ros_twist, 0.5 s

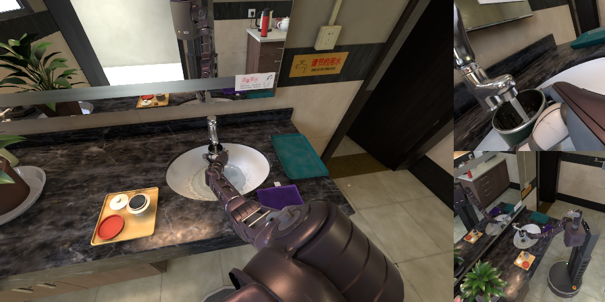R 579 -441 -5, 88 -21 -42, -23 -97 0, 66, tips 12 0 105, 17 78 106, 3 78 105, -11 78 102, -24 77 91. Base. Head -44 46. Camera 109 -59 638, 49 -48 -72, -70 -71 0

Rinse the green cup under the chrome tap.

twist: {linear: {x: 0.000, y: 0.000, z: 0.000}, angular: {x: 0.00, y: 0.00, z: 0.00}}
gripper: {position: 0.050}
thumb: {thumb_x: 0.000, thumb_y: 0.000, thumb_z: 0.000}
index: {index_x: 0.000, index_y: 0.000, index_z: 0.000}
middle: {middle_x: 0.000, middle_y: 0.000, middle_z: 0.000}
ring: {ring_x: 0.000, ring_y: 0.000, ring_z: 0.000}
little: {little_x: 0.000, little_y: 0.000, little_z: 0.000}
cmd_vel: {linear: {x: 0.000, y: 0.000}, angular: {z: 0.000}}
head: {pan: 0.00, tilt: 0.00}
